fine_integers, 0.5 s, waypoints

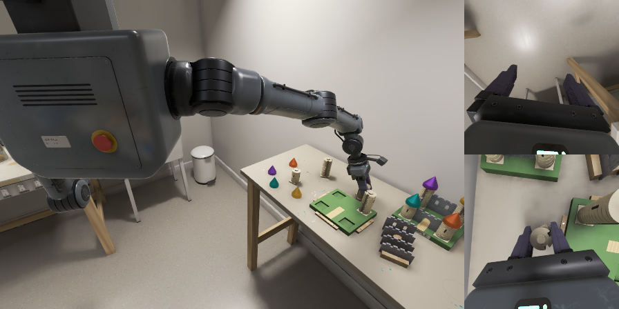R 299 -817 910, -26 -37 -89, -81 58 0, 37. L 420 348 876, 0 0 -100, 0 100 0, 94. Base. Camera -437 -318 1515, 86 6 -51, 5 -100 -3
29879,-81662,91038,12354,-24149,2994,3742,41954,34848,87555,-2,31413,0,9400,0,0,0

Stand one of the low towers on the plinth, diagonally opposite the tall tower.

29960,-81509,92991,14157,-23278,3408,67,41935,34847,87548,-2,31415,1,9400,-16,-18,-2
